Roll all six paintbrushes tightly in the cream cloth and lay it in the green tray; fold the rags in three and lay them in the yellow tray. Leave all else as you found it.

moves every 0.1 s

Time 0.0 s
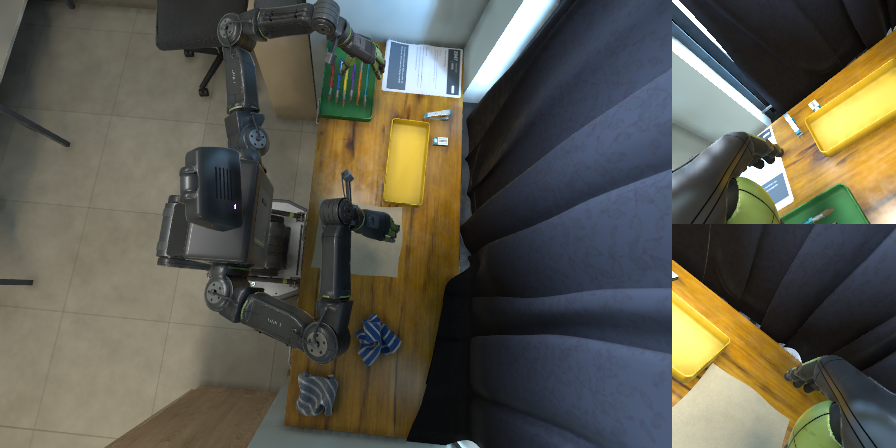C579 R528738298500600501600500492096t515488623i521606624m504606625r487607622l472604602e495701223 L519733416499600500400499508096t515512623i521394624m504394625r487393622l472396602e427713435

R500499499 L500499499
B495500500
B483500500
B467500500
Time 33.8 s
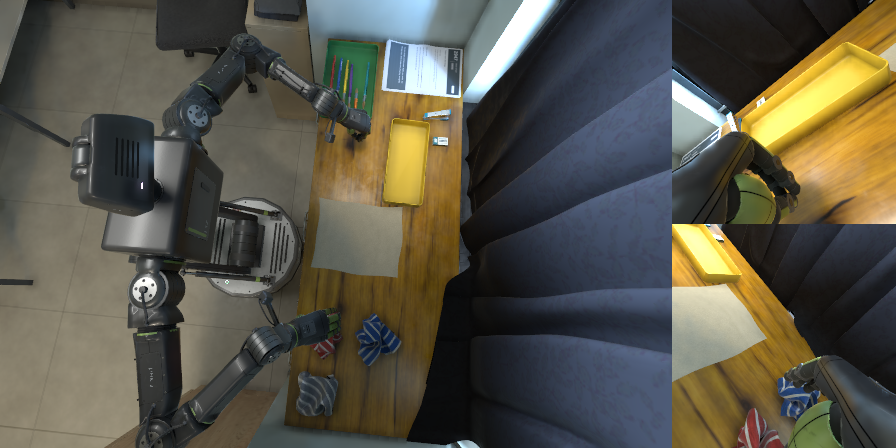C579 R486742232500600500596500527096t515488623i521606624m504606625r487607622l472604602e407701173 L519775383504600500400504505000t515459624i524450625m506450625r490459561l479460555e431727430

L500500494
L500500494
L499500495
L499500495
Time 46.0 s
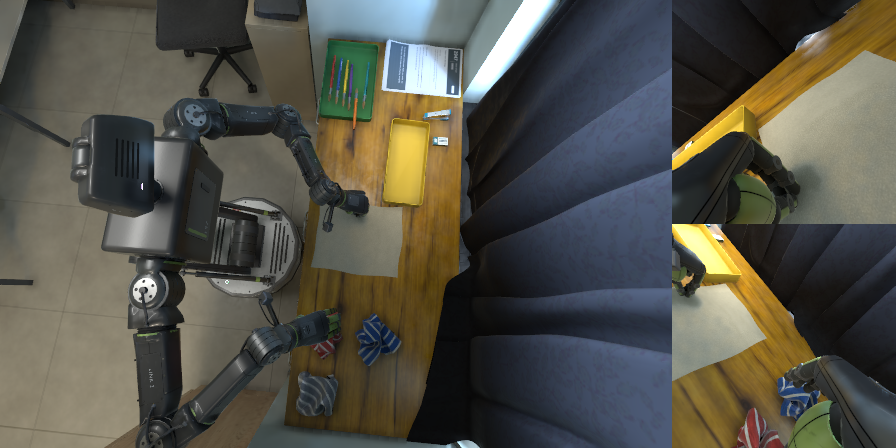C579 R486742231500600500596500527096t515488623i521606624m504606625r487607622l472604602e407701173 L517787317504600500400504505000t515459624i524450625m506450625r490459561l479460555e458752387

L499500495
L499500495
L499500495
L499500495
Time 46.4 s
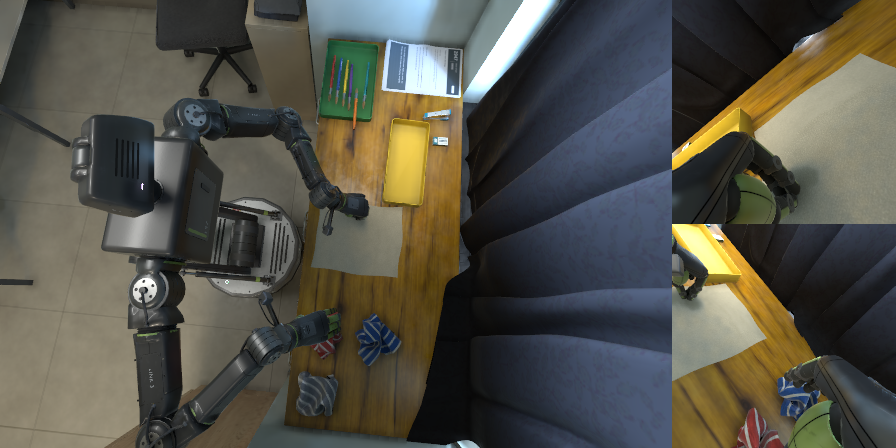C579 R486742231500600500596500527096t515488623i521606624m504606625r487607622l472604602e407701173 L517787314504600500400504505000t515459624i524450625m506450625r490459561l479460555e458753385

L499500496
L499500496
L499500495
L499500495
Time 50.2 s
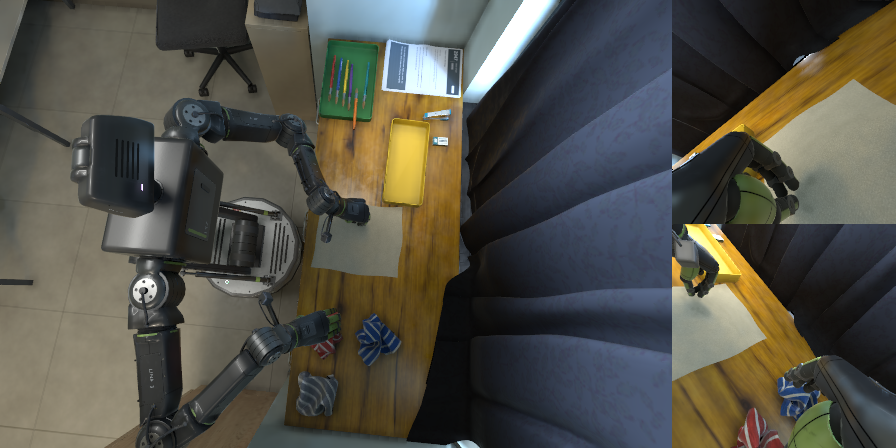C579 R486742231500600500596500527096t515488623i521606624m504606625r487607622l472604602e407701173 L517775309504600500400504505003t515462624i524443626m506444625r490459563l478460557e462751380

L499485543497500501500t500502500i500499499m500498500r500500502e492491538
L500493546497500501500t500504500i500496500m500496500r500500502
L500496547497500501500t500502500i500498500m500498500l501501501
L500498547497500501500t500503500i500497500m500497500r500501501
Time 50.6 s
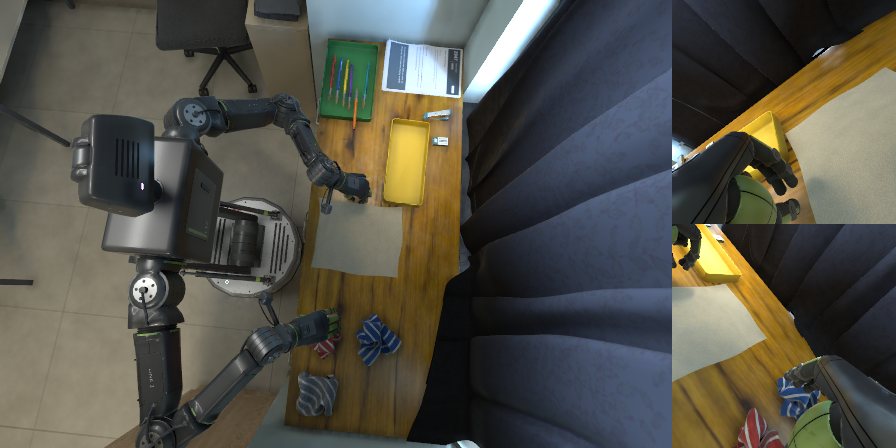C579 R486742232500600500596500527096t515488623i521606624m504606625r487607622l472604602e407701173 L517771328503600496400503505010t515466624i524440626m506440625r490459565l478460559e456748397

L500498547497501501500
L500498547497501501500t500502500
L500498547497500501500i500499500m500499500
L500498547497500501500
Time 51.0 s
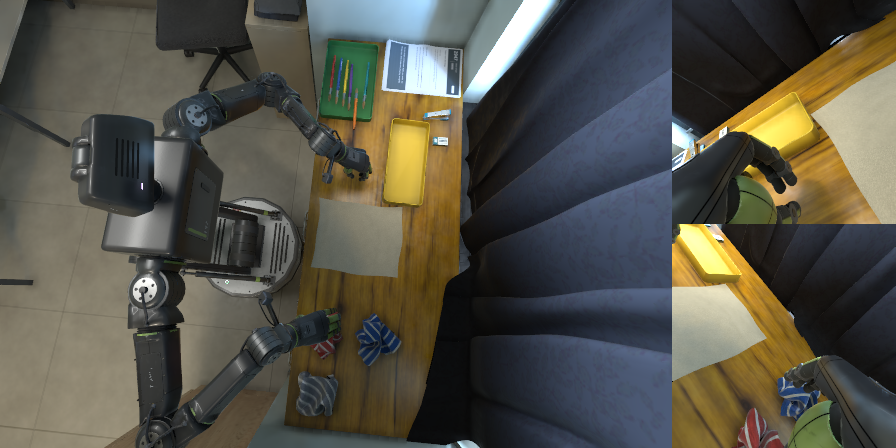C579 R486742231500600500596500527096t515488623i521606624m504606625r487607622l472604602e407701173 L517771348501600491400502506014t515468624i524439625m506439625r490460566l479461560e446743412

L500498547497500500500t500501500i500499500m500499500
L499498547497500500500e474478530
L499498547497500501500t500501500i500499500m500499500
L500497546497500501500
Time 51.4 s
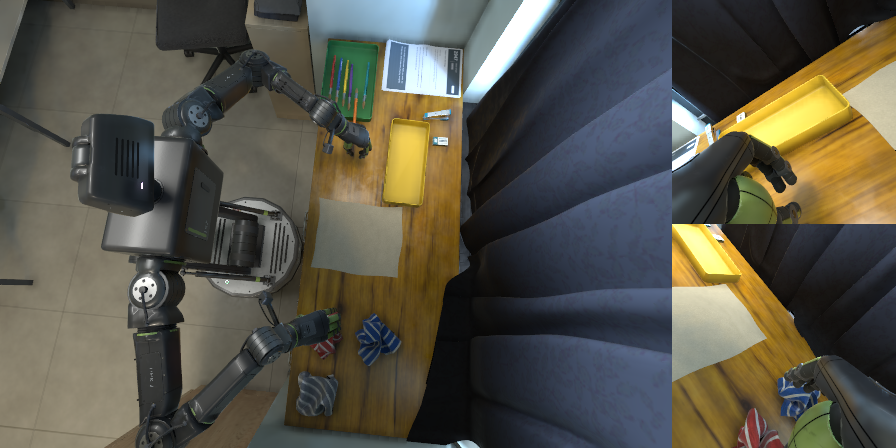C579 R486742232500600500596500527096t515488623i521606624m504606625r487607622l472604602e407701173 L517770368501599487400501506016t515469624i524438625m506438625r490460566l479461560e435735425

L500497547t500501500i500499500m500499500
L500498546498500500500
L500498546497501501500t500502500i500499500m500499500
L500499546497501501500m500499500
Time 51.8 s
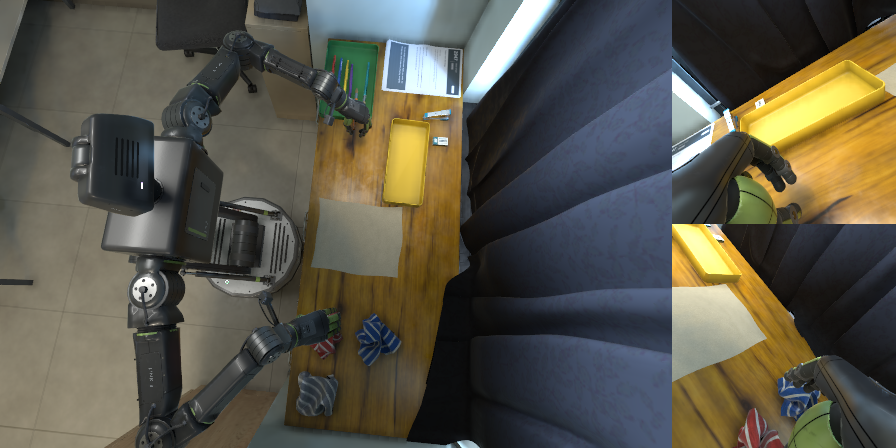C579 R486742232500600500596500527096t515488623i521606624m504606625r487607622l472604602e407701173 L517770388499599483400500506018t514470624i524437625m506437625r490460566l479461560e425725433

L500501546497500501500
L500506545
L501510544499500500500
L501512538
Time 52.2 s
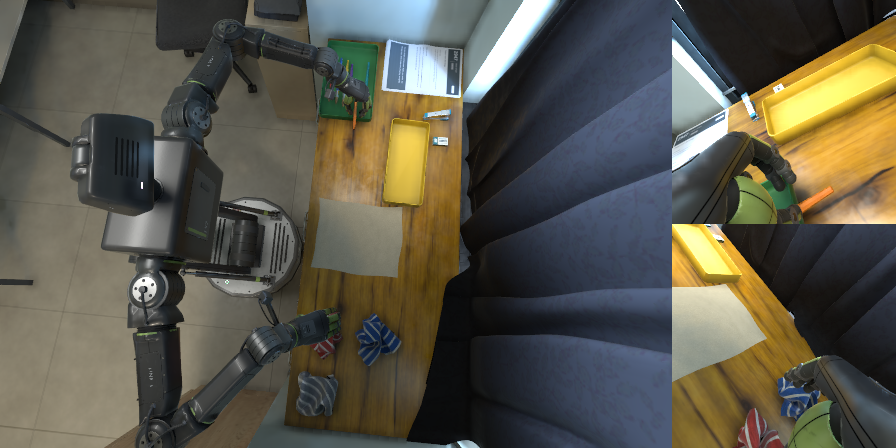C579 R486742232500600500596500527096t515488623i521606624m504606625r487607622l472604602e407701173 L517772407499598480400500506020t514471624i524436625m506436625r490460566l479461560e420719436

L500513531
L500512523
L500508516
L500504509
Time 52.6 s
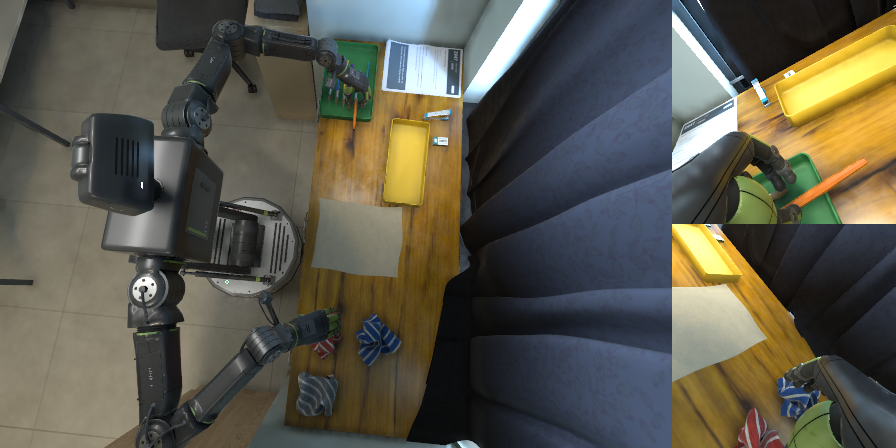C579 R486742232500600500596500527096t515488623i521606624m504606625r487607622l472604602e407701173 L518778418499598480400500506020t514471624i524436625m506436625r490460566l479461560e420720436

hold
hold
L499499499
hold
L499501499
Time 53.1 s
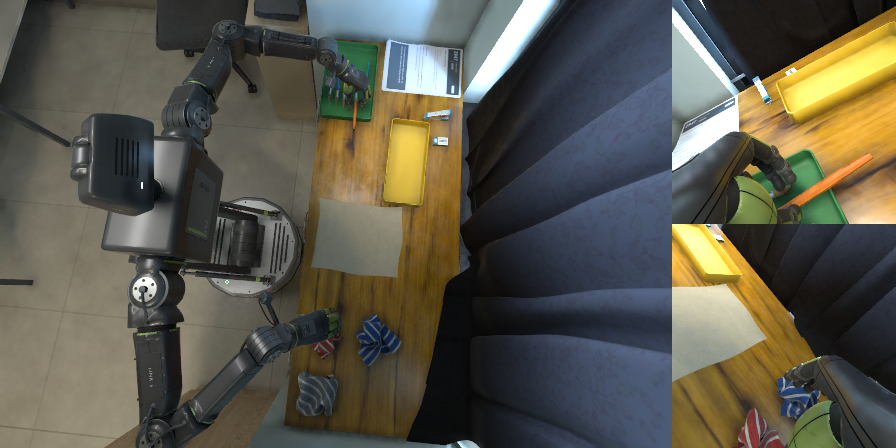C579 R486742232500600500596500527096t515488623i521606624m504606625r487607622l472604602e407701173 L518778419499598480400500506020t514471624i524436625m506436625r490460566l479461560e420721436

L499503498
L499507497
L500510497
L500512497
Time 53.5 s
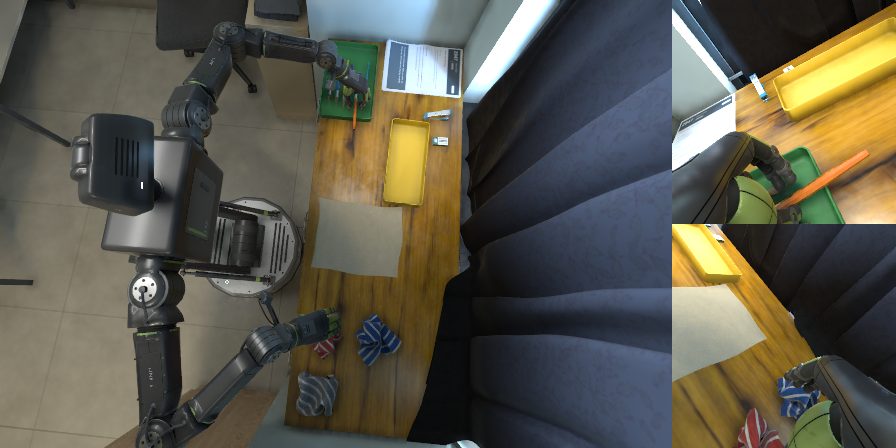C579 R486742232500600500596500527096t515488623i521606624m504606625r487607622l472604602e407701173 L517781419499598480400500506020t514471624i524436625m506436625r490460566l479461560e420722435

L499512497
L499510497
L499507498
L499503499
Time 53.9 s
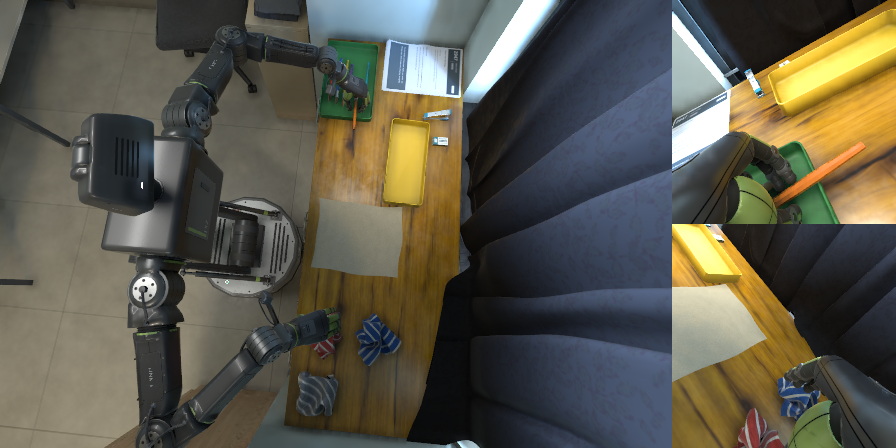C579 R486742232500600500596500527096t515488623i521606624m504606625r487607622l472604602e407701173 L518786417499598480400500506020t514471624i524436625m506436625r490460566l479461560e420724435

L499501499
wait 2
L500498500
hold
Lt501495500i500505500m500505500
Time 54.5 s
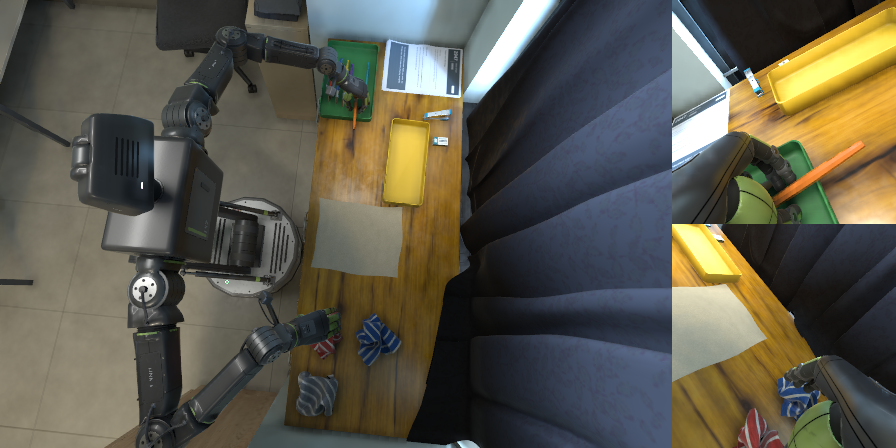C579 R486742232500600500596500527096t515488623i521606624m504606625r487607622l472604602e407701173 L518786417499598480400500506020t514471624i524436625m506436625r490460566l479461560e420725434

hold
Lt500495500i500505500m500505500
Lt500495500i500505500m500505500
Lt500496500i500505500m500505500
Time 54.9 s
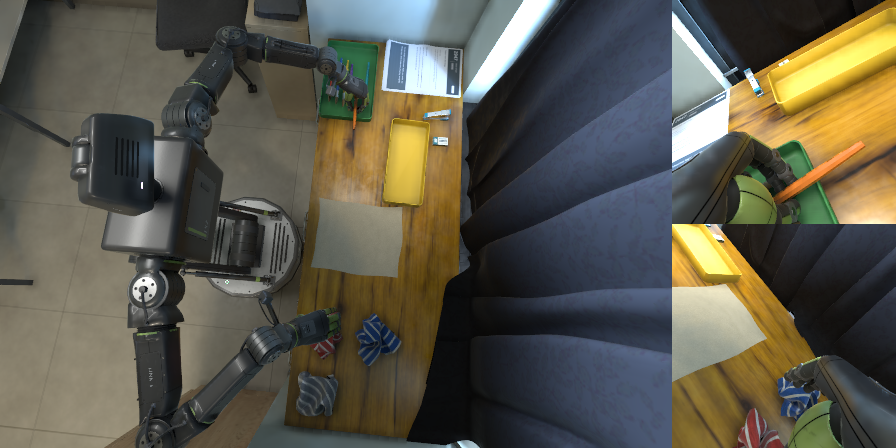C579 R486742232500600500596500527096t515488623i521606624m504606625r487607622l472604602e407701173 L518786417499598480400500506010t515466624i524441626m506441625r490460566l479461560e420725434

Lt500495500i500506500m500505500
Lt500499500i500506500m500506500
Lt500496499i499502499m500502499
Lt501491497i498503498m499503498r500500498l500499498
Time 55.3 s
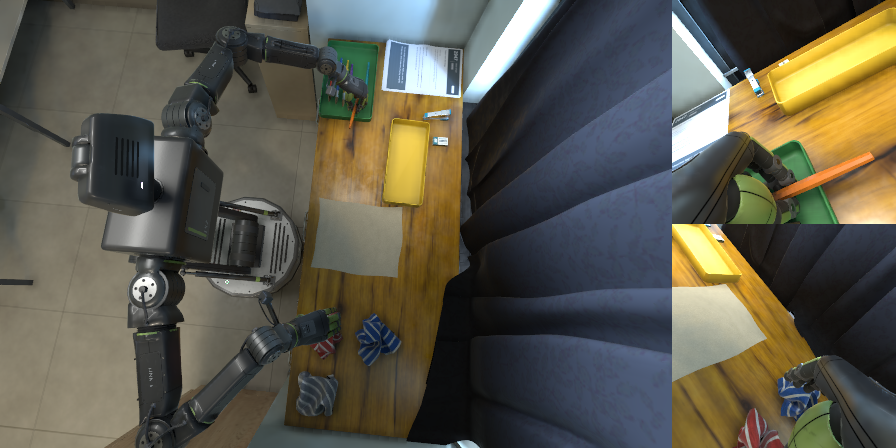C579 R486742232500600500596500527096t515488623i521606624m504606625r487607622l472604602e407701173 L518786417499598480400500506000t515463625i524448626m507447626r490460566l479461560e420725434

Lt501491497i499502498m499501498r500500497l501500497
Lt501492498i499503499m500503499r500500497l501500497
Lr500500497l501500497
Lr500500497
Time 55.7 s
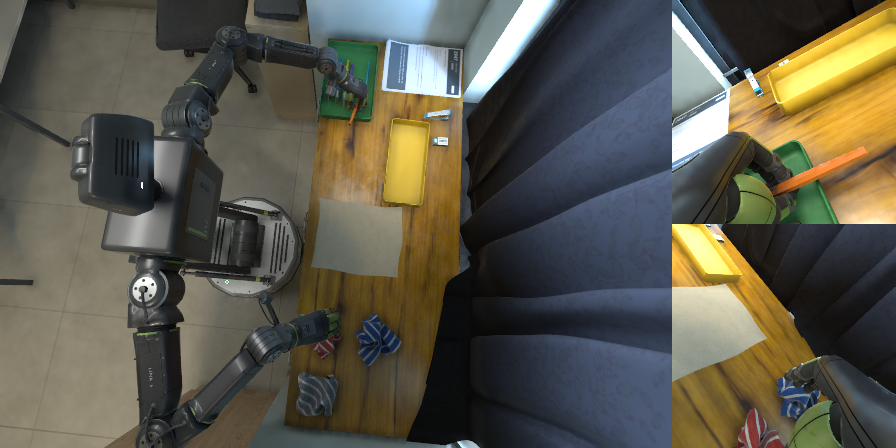C579 R486742232500600500596500527096t515488623i521606624m504606625r487607622l472604602e407701173 L518786417499598480400500506000t515458623i523448625m506448625r490460563l479461556e420725434

Li500504499m500503499r500500497l500500498
Lt501495498r500500497l500500498
Ll500500498
Lt500494498i499504499r500499497l500499498
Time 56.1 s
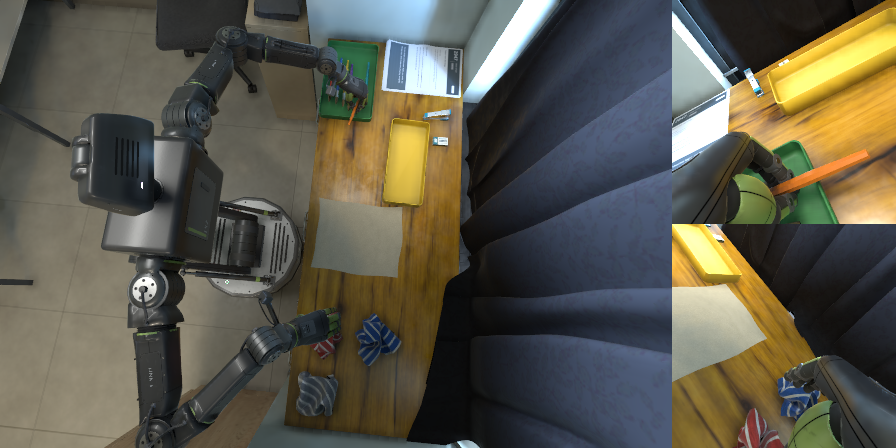C579 R486742232500600500596500527096t515488623i521606624m504606625r487607622l472604602e407701173 L518786417499598480400500506000t516458623i524449625m507449625r491460559l479461554e420725434

Ll500499498
hold
Lm499503499r499499499l500499499
hold
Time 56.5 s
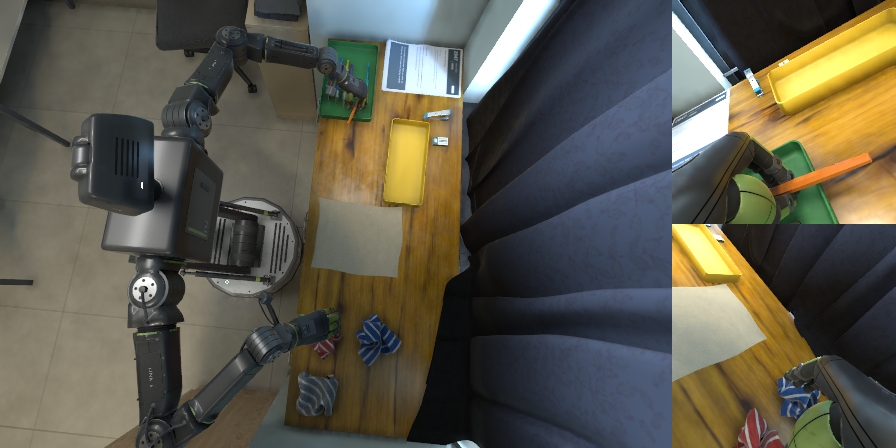C579 R486742232500600500596500527096t515488623i521606624m504606625r487607622l472604602e407701173 L518786417499598480400500506000t515458624i524449625m506449625r490459557l479459552e420725434

L499499499r499498499l500499499
hold
L500499499
hold
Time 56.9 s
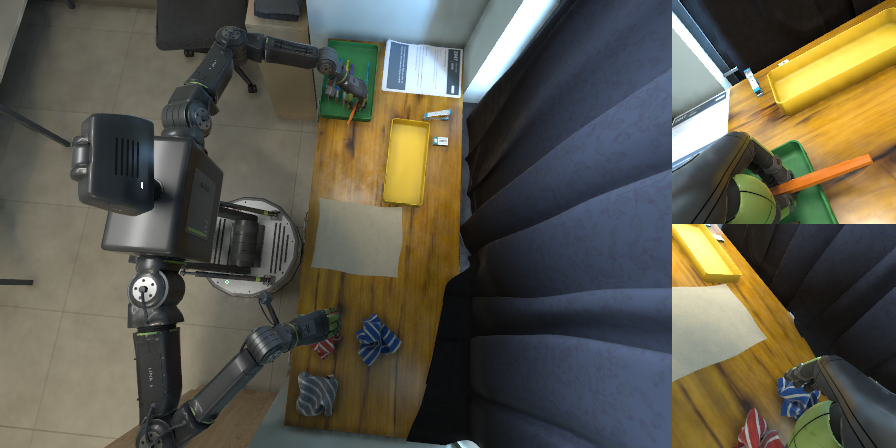C579 R486742232500600500596500527096t515488623i521606624m504606625r487607622l472604602e407701173 L518786417499598480400500506000t515458624i524449625m506450625r490458556l478458551e420725434

hold
hold
L499495500
L499490500
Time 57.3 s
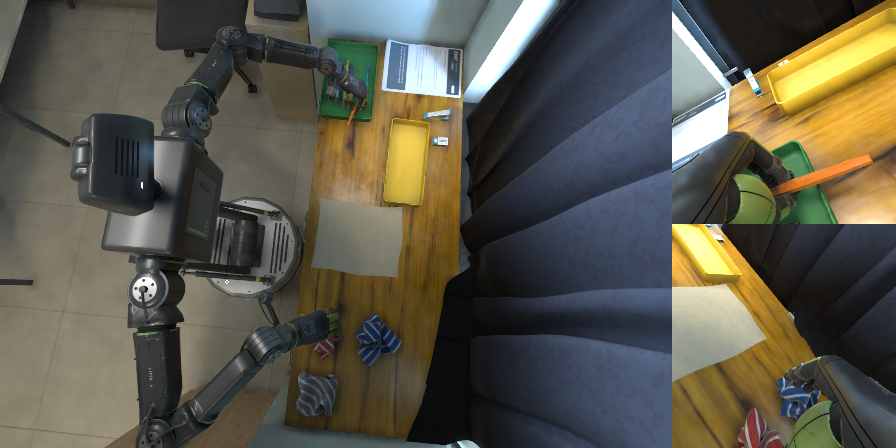C579 R486742232500600500596500527096t515488623i521606624m504606625r487607622l472604602e407701173 L518786417499598480400500506000t515458624i524449625m506450625r490458556l478458551e420724434

L499485499
L499482496
L499482492504500500500
L500483489509500499500
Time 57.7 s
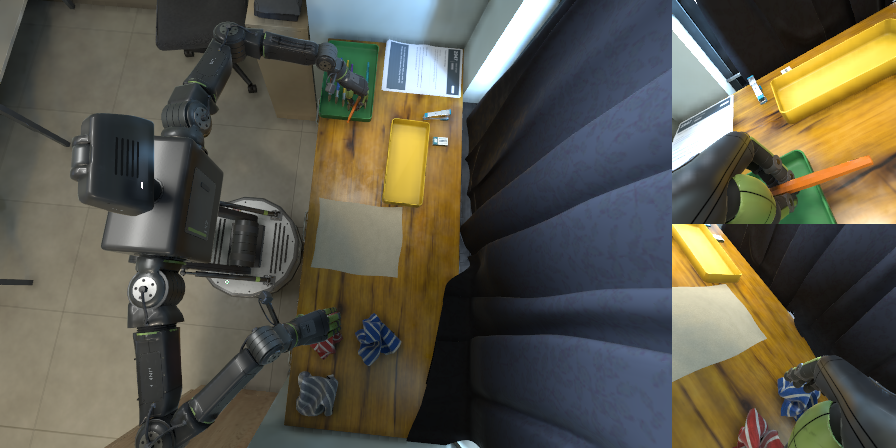C579 R486742232500600500596500527096t515488623i521606624m504606625r487607622l472604602e407701173 L517780416499598482400500506000t515458624i524449625m506450625r490458556l478458551e420721436

L500484487511501499500
L499486486510501500500
L499488489508500499500
L500491492506500499500
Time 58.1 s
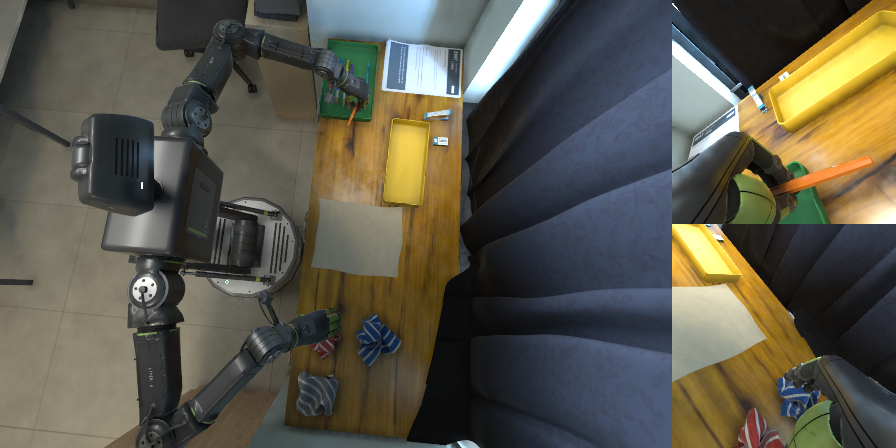C579 R486742232500600500596500527096t515488623i521606624m504606625r487607622l472604602e407701173 L518774411500600497400500507000t515458624i524449625m506450625r490458556l478458551e421720436

L500495495
L499498498
hold
hold
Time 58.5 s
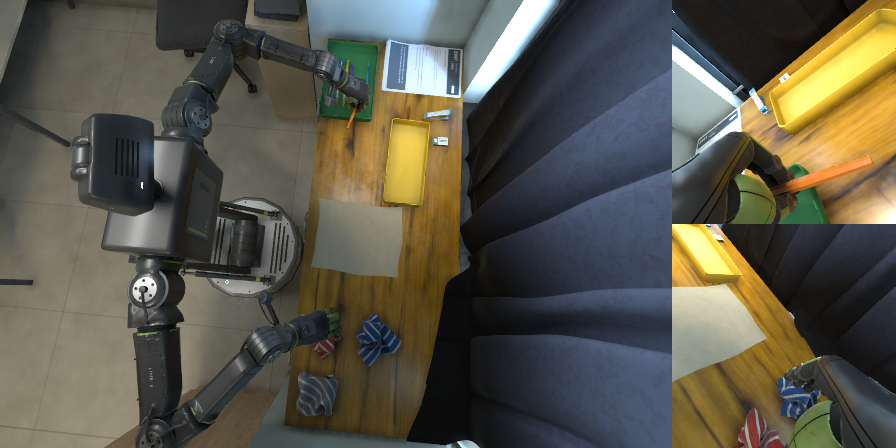C579 R486742232500600500596500527096t515488623i521606624m504606625r487607622l472604602e407701173 L518773410500600499400500507000t515458624i524449625m506450625r490458556l478458551e421720436

L500499494
L500499488
L499500480501500500500
L499500475
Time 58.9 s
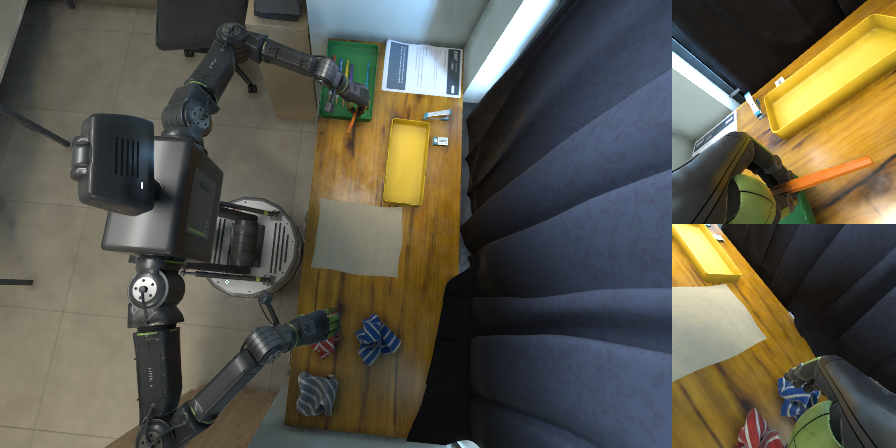C579 R486742232500600500596500527096t515488623i521606624m504606625r487607622l472604602e407701173 L518773404500600500400500507000t515458624i524449625m506450625r490458556l478458551e422722435

L499500467500499500500
L499500462
L500501460e516515489
L499501459
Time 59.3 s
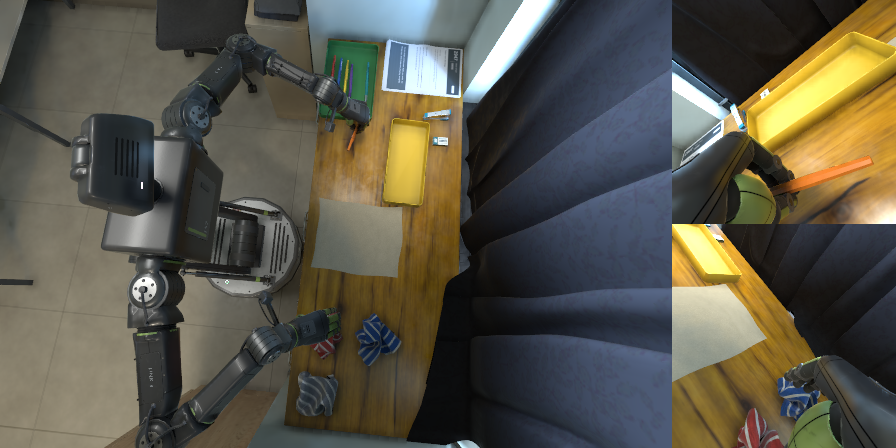C579 R486742232500600500596500527096t515488623i521606624m504606625r487607622l472604602e407701173 L518774388500600500400500506000t515458624i524449625m506450625r490458556l478458551e428728431

L499500459
L499501460500499500500
L499501460
L499500460
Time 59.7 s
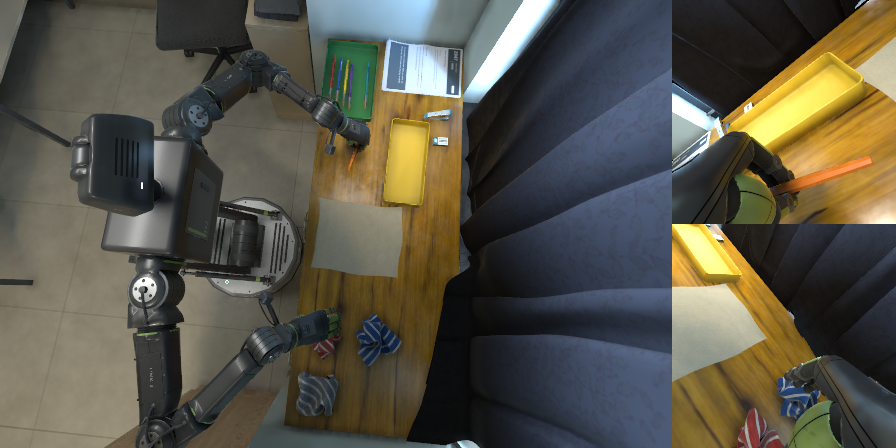C579 R486742232500600500596500527096t515488623i521606624m504606625r487607622l472604602e407701173 L518774371500600500400500505000t515458624i524449625m506450625r490458556l478458551e436736424

L499501460
L499500460500499500500
L499501460
L499500460
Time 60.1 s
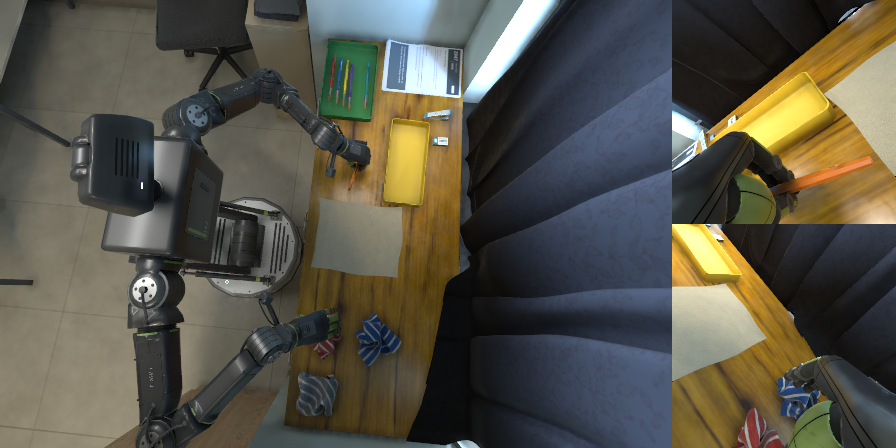C579 R486742232500600500596500527096t515488623i521606624m504606625r487607622l472604602e407701173 L518775353500600500400500504000t515458624i524449625m506450625r490458556l478458551e444743414

L499501460
L499501460500499500500
L499501460
L499500460e518506470
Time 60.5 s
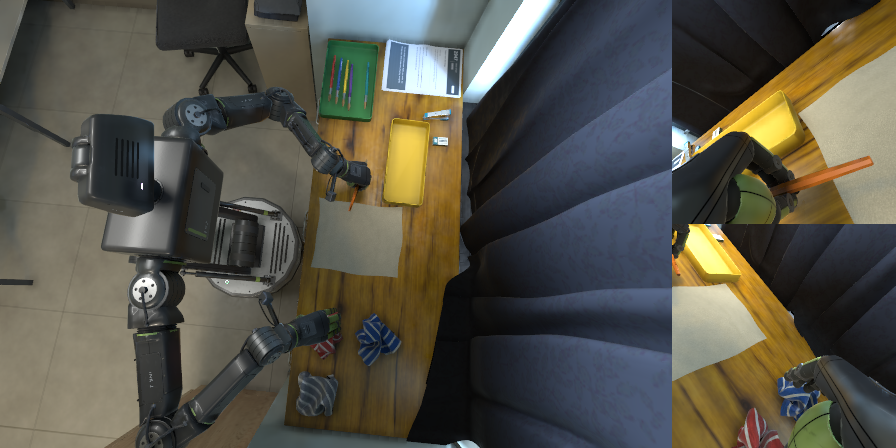C579 R486742231500600500596500527096t515488623i521606624m504606625r487607622l472604602e407701173 L518776336499600500400499504000t515458624i524449625m506450625r490458556l478458551e452749400

L499500461
L499500461
L499501460500499499500
L498501461
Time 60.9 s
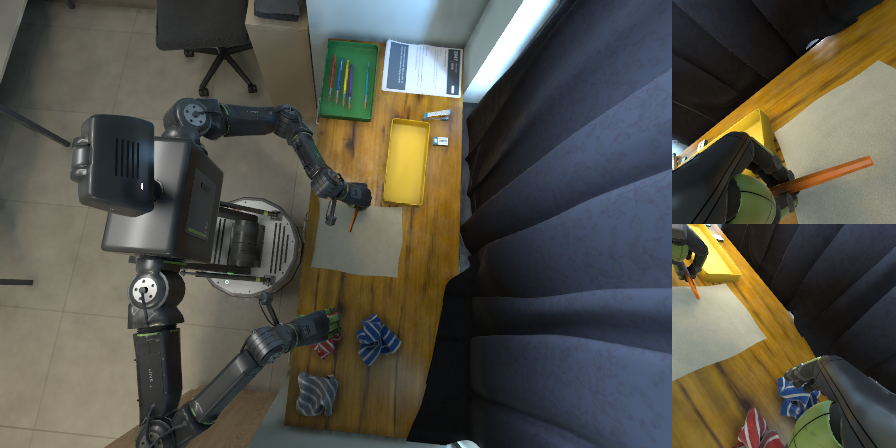C579 R486742231500600500596500527096t515488623i521606624m504606625r487607622l472604602e407701173 L518776318500600500400500503000t515458624i524449625m506450625r490458556l478458551e459751386

L498501461
L499503461
L498508463
L497513466e504501470
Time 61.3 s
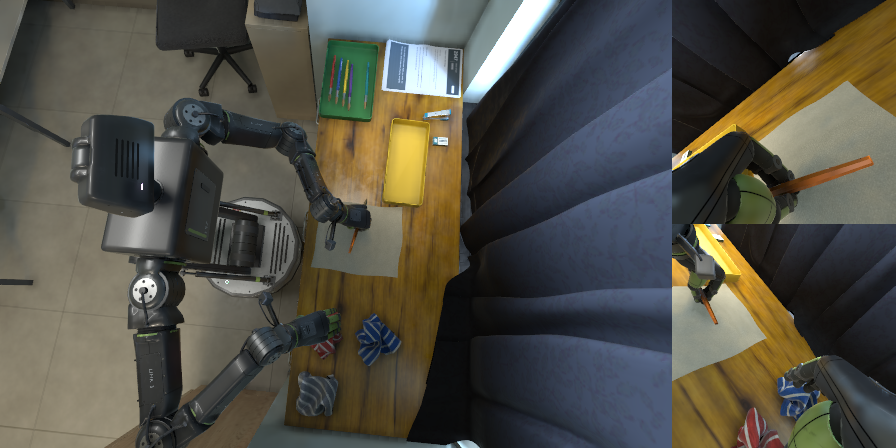C579 R486742231500600500596500527096t515488623i521606624m504606625r487607622l472604602e407701173 L517778303500600500400500503000t515458624i524449625m506450625r490458556l478458551e463752372

L498517475500499500500e501502479
L498519485
L498518494
L499513499
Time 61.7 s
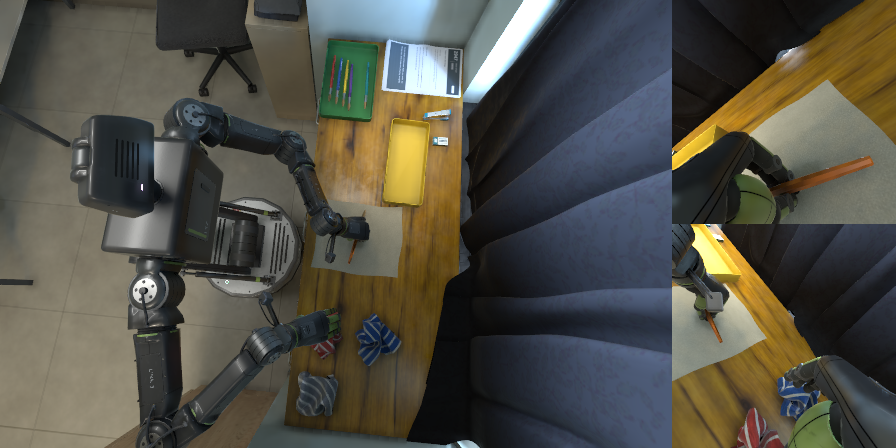C579 R486742231500600500596500527096t515488623i521606624m504606625r487607622l472604602e407701173 L517787295500600501400500502000t515458624i524449625m506450625r490458556l478458551e462754365

L499507501
hold
hold
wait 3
L500499502
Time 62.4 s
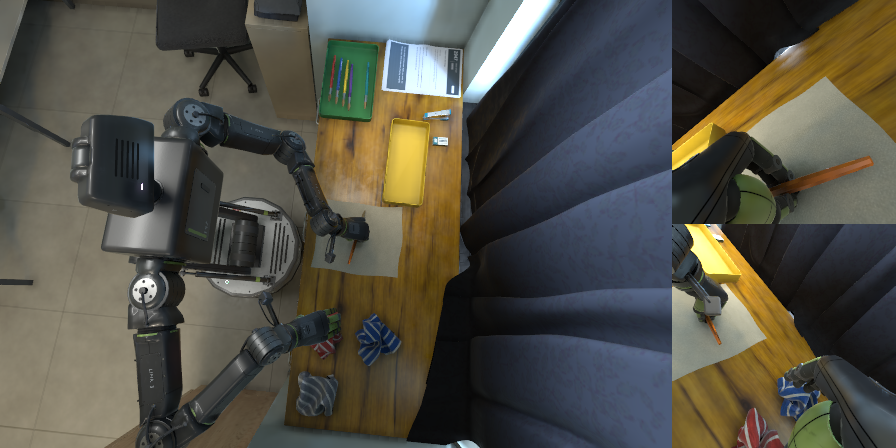C579 R486742231500600500596500527096t515488623i521606624m504606625r487607622l472604602e407701173 L517788295500600501400500502000t515458624i524449625m506450625r490458556l478458551e461755365

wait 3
Lt500497499i499502499m500501499
Lt500501500i500501500m500501500
Lt500502500i500498500m500498500
Lt500503500i500495500m500496500
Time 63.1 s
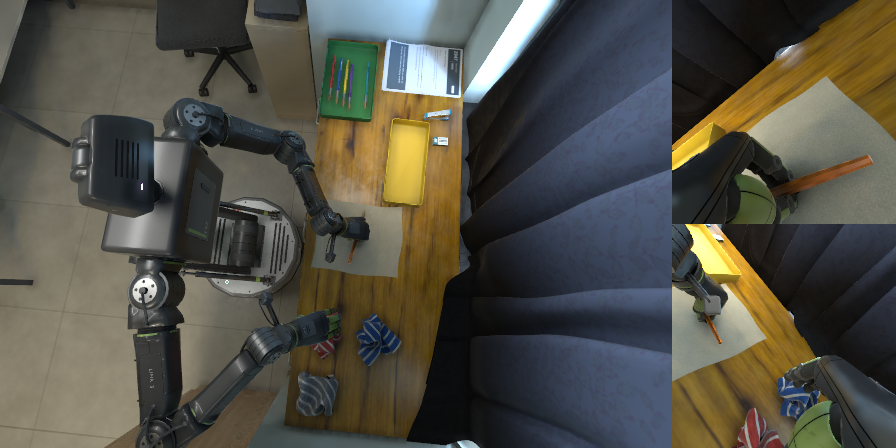C579 R486742231500600500596500527096t515488623i521606624m504606625r487607622l472604602e407701173 L517788296500600501400500502000t515460624i524449626m506449625r490458556l478458551e461755365

Lt500501500i500496500m500496500
Lt500501500i500495500m500496500r500501502l500501501
hold
Ll500500501
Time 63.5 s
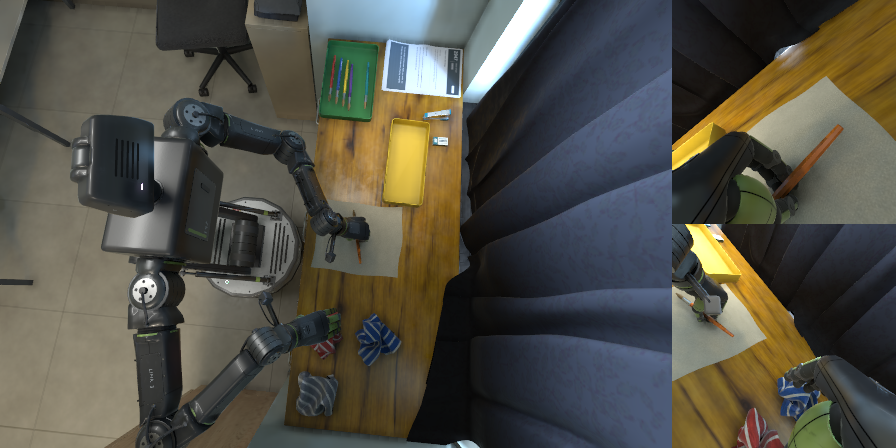C579 R486742231500600500596500527096t515488623i521606624m504606625r487607622l472604602e407701173 L517788296500600501400500502002t515461624i524443625m506444625r490458557l478459552e461755365

Lr500500501l501500501
hold
hold
Lt500501500
hold
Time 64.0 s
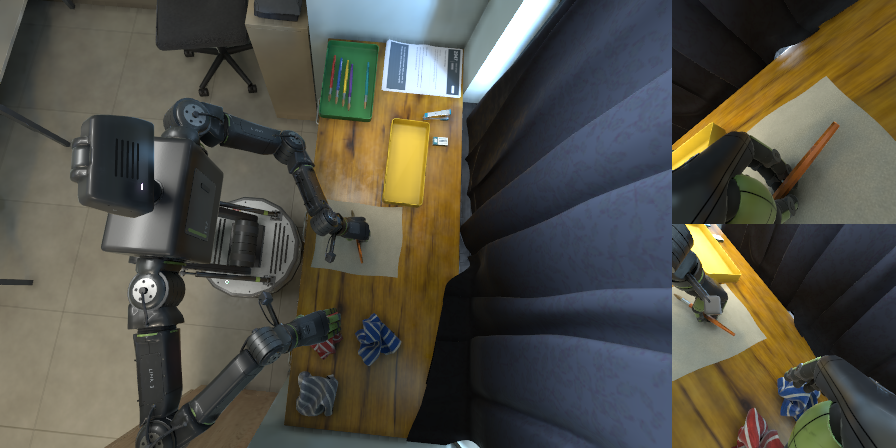C579 R486742231500600500596500527096t515488623i521606624m504606625r487607622l472604602e407701173 L517788296500600501400500502003t515461624i524443625m506444625r490458558l478459552e461755365

hold
hold
hold
L498498502500501500500
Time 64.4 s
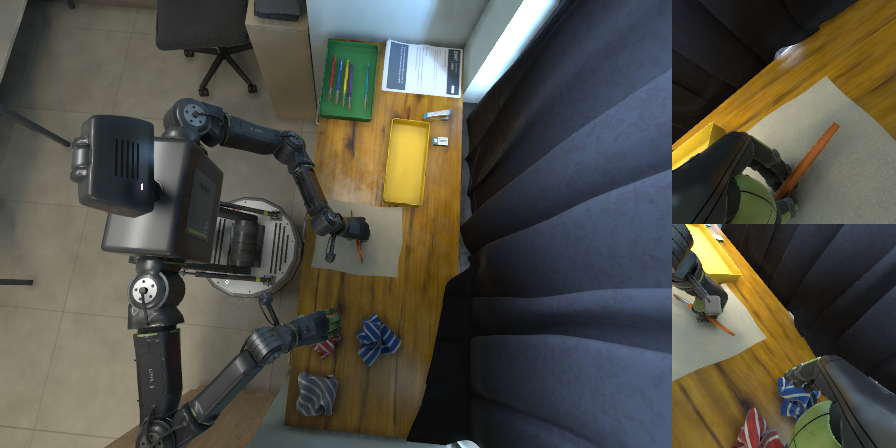C579 R486742231500600500596500527096t515488623i521606624m504606625r487607622l472604602e407701173 L517788296500600501400500502004t515462624i524443625m506444625r490458558l478459552e461755365

L496498502500502500500m500499500
L494499502500503500500
L493500501499504500500t500501500i500499500m500499500
L492500501499504500500
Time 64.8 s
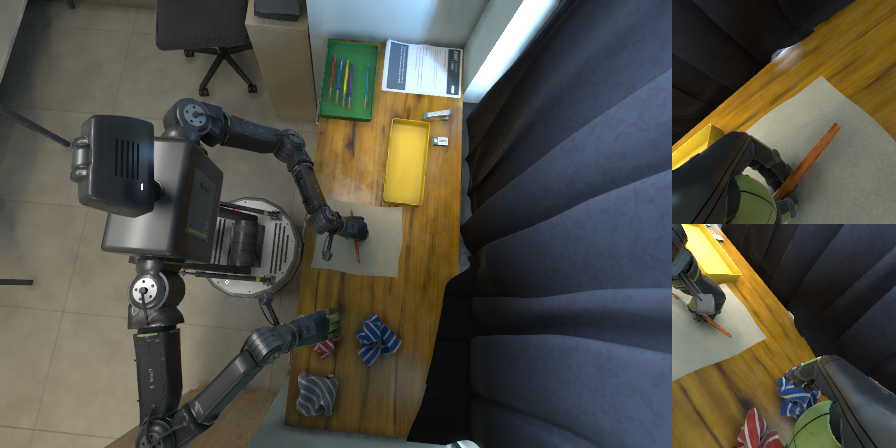C579 R486742231500600500596500527096t515488623i521606624m504606625r487607622l472604602e407701173 L515788296500600500400500506004t515462624i524442625m506443625r490458558l478459552e461755367

L492499501500504500500
L493499501500504500500
L495499501
L497499501500501500500
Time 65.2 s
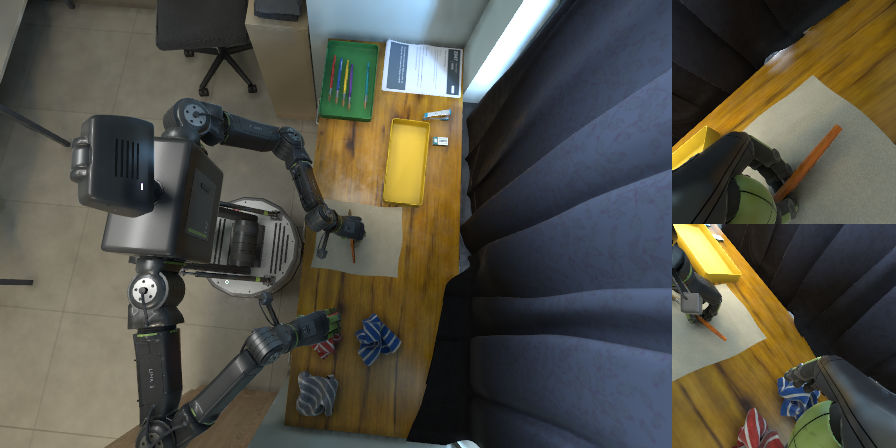C579 R486742231500600500596500527096t515488623i521606624m504606625r487607622l472604602e407701173 L512788296500600500401500511006t515463624i524442625m506443625r490458558l478459552e460756369

L499499501
hold
hold
Lt500504500i500496500m500496500r500500502l500500502
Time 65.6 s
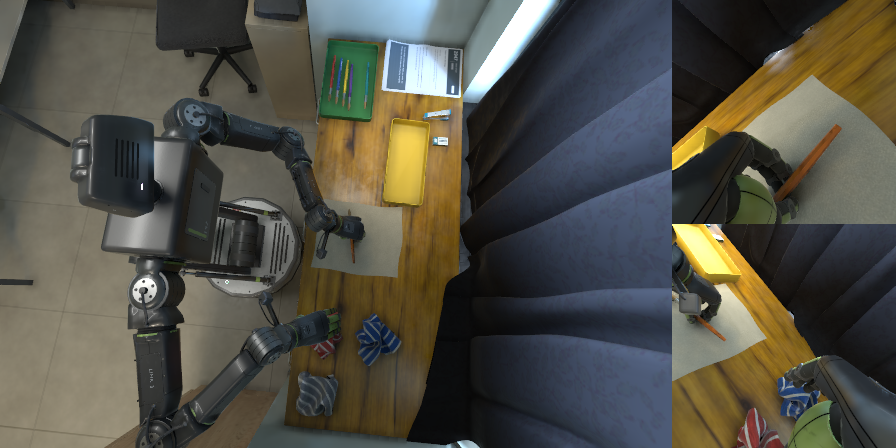C579 R486742231500600500596500527096t515488623i521606624m504606625r487607622l472604602e407701173 L512788296500600500401500511006t515463624i524442625m506443625r490458558l478459552e460756369

Lt500505500m500495500
Ll501502503
Lr500500502l501502503
Lt500501501l501501503
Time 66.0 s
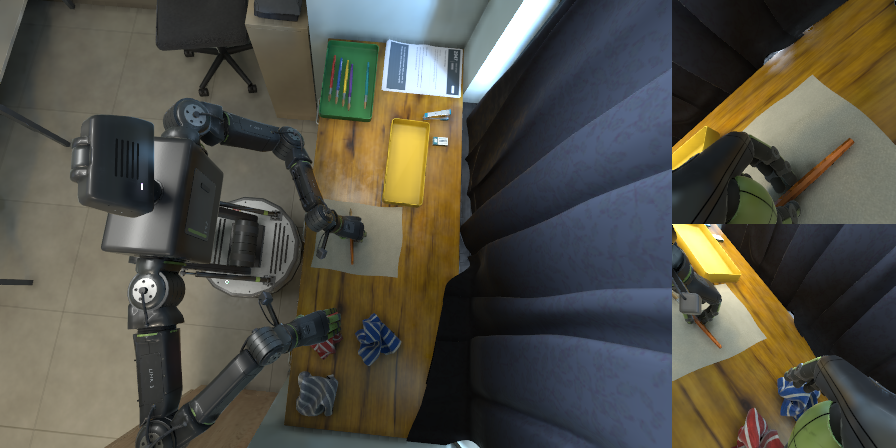C579 R486742231500600500596500527096t515488623i521606624m504606625r487607622l472604602e407701173 L512788296500600500401500511015t515468624i524438625m506438625r490459561l479461555e460756369

Lr500500502l500500502
Lr500500502l500500502
Lr500500502l500500502
Lr500500502
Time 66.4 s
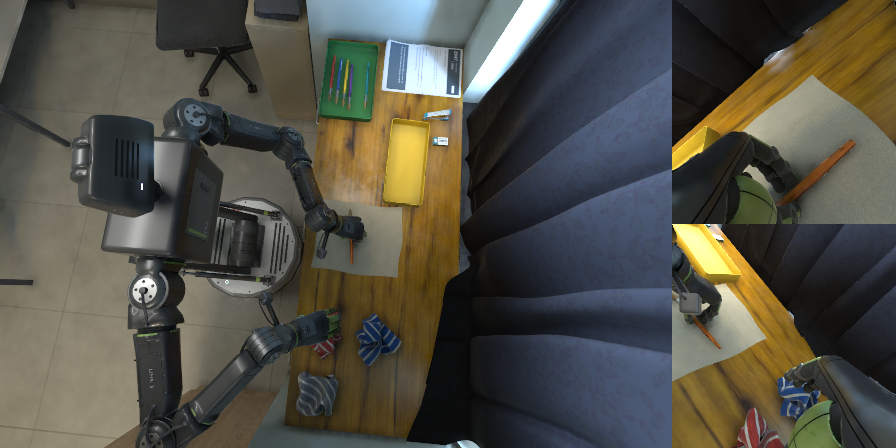C579 R486742231500600500596500527096t515488623i521606624m504606625r487607622l472604602e407701173 L512788296500600500401500511015t514468625i524438625m506438625r490459563l479461558e460756369

Li500501500r500501502
L499500502500501500500m500501501
L499501504499503500500
L499501504
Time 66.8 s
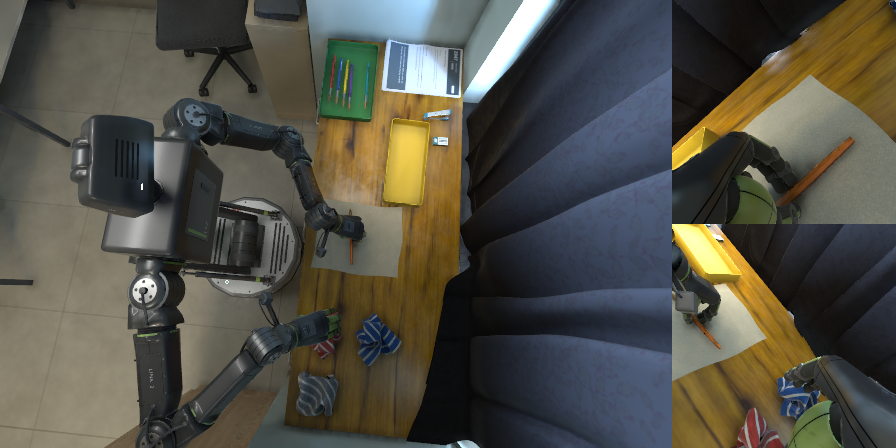C579 R486742231500600500596500527096t515488623i521606624m504606625r487607622l472604602e407701173 L512789297500600500401500514015t514468625i524439625m506438626r490460566l478461559e460756371

L500500503
hold
hold
Lt501498500i500501500m501502500
Lt501496499m500502499
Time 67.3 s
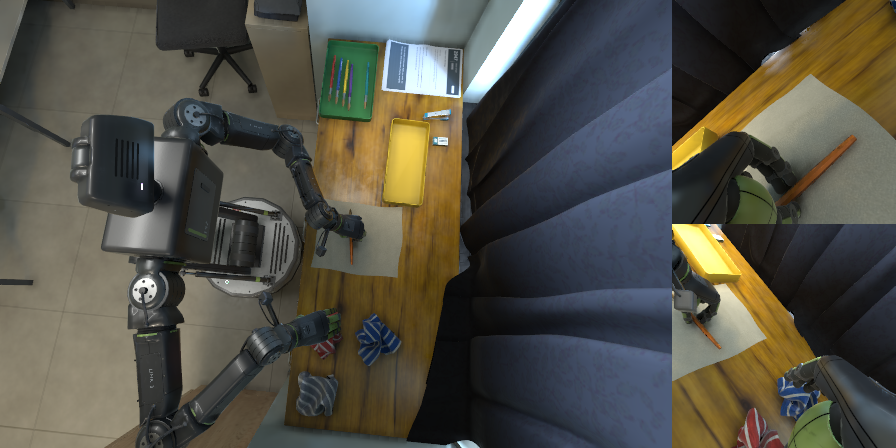C579 R486742231500600500596500527096t515488623i521606624m504606625r487607622l472604602e407701173 L512789297500600499401500514014t515468625i524439625m506439626r490460566l479461559e459756371

Lm500502499r500500499l500500499
Lt500497499i500501500m500502499r500500498l500499498
hold
Lr500500498
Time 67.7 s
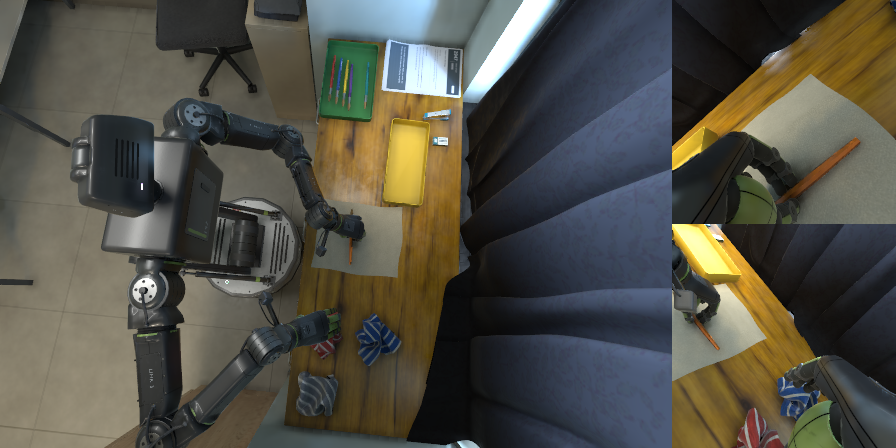C579 R486742231500600500596500527096t515488623i521606624m504606625r487607622l472604602e407701173 L512789297500600499401500514009t515465624i524440625m506441625r490460563l478460557e459756371

Ll501500499
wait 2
L499499501500502499500t500498500
L499499501500504499500
L499499501501505500500
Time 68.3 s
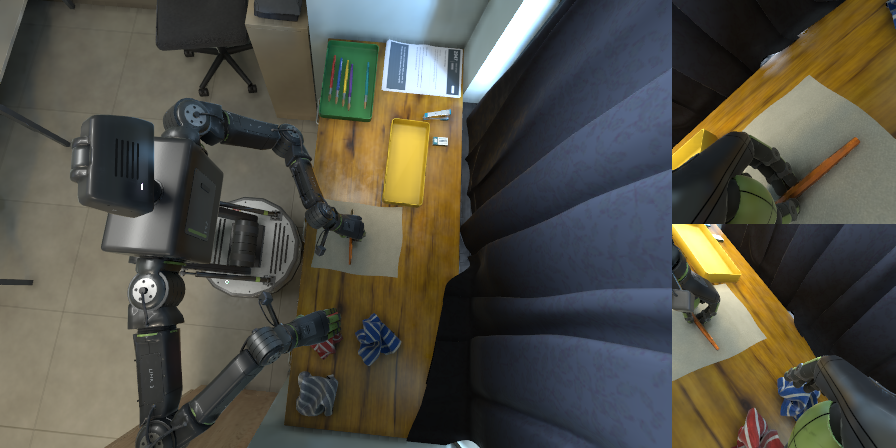C579 R486742231500600500596500527096t515488623i521606624m504606625r487607622l472604602e407701173 L512789297501600500401501517009t515465624i524440625m506441625r490460563l479460557e459756372

L499498500501504500500i500502500
L500499500500503500500
Lt500498499
Lt500497499m500502500
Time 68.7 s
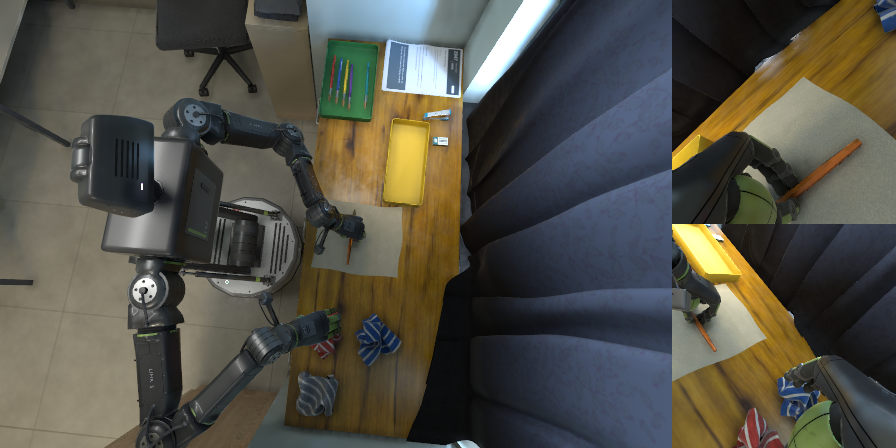C579 R486742231500600500596500527096t515488623i521606624m504606625r487607622l472604602e407701173 L512789297500600500402500521009t515465624i524440626m506441625r490460563l479460557e460755373

hold
L499499501
Lt500499500m500500499l500500501
Lt500502500i500499500m500498500r500500502l500500502
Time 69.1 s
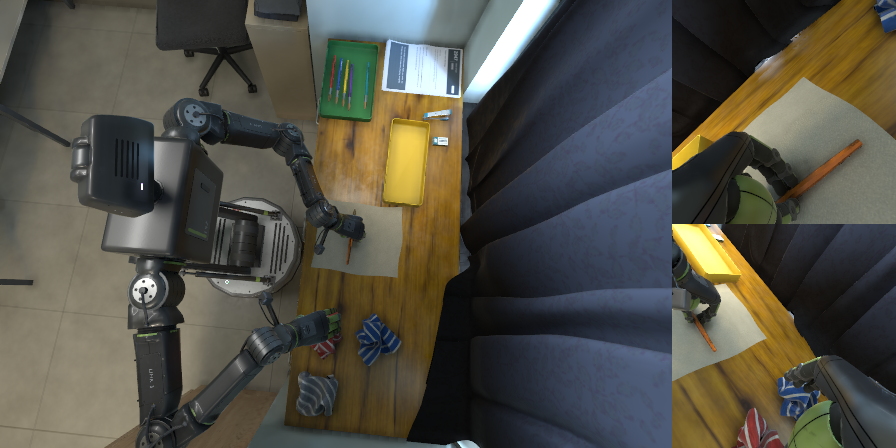C579 R486742231500600500596500527096t515488623i521606624m504606625r487607622l472604602e407701173 L512789297500600500402500521009t515465624i524440626m506442625r490460563l479460557e460755373

Lt500504500i500497499m500496500l500501502
Lr500500502l500500502
Li500498500r500500502l500500501
hold
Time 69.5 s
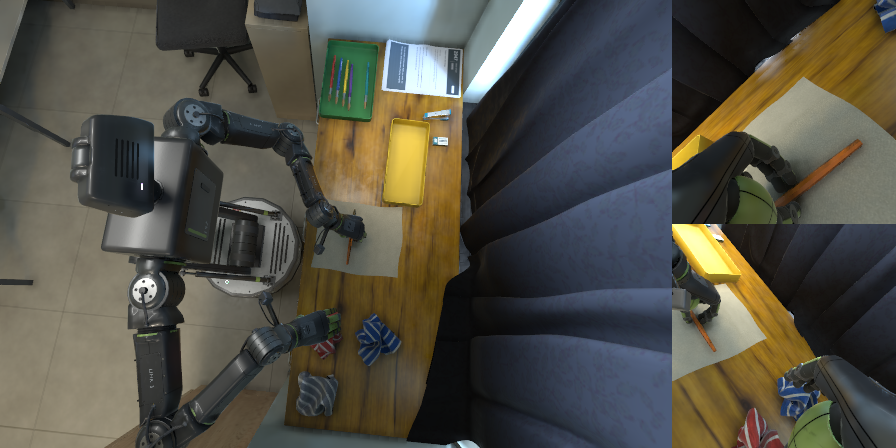C579 R486742231500600500596500527096t515488623i521606624m504606625r487607622l472604602e407701173 L512789297500600500402500521016t515469624i524438625m506438625r490460565l478461559e460755373

hold
L499492501
L499484502
L499476504
